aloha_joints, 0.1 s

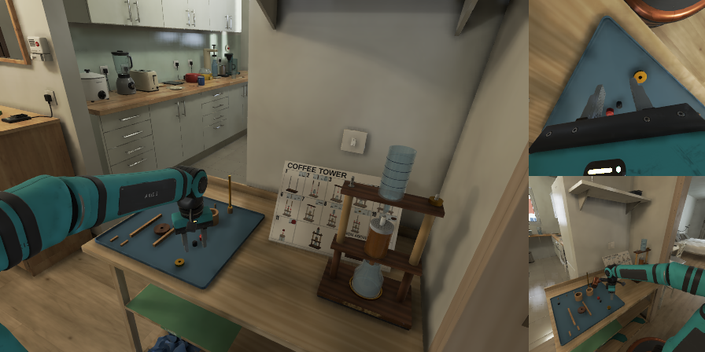R joints 18 -14 123 0 70 -44, 475 -137 84, 1 -1 -100, -44 90 -1, 44. Base. Camera -217 -338 676, 90 -1 -44, 1 -100 4
[0.318, -0.245, 2.154, -0.005, 1.218, -0.776, 0.40, 0.000, 0.000, 0.000]

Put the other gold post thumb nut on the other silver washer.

[0.228, -0.253, 2.219, 0.001, 1.167, -0.741, 0.40, 0.000, 0.000, 0.000]
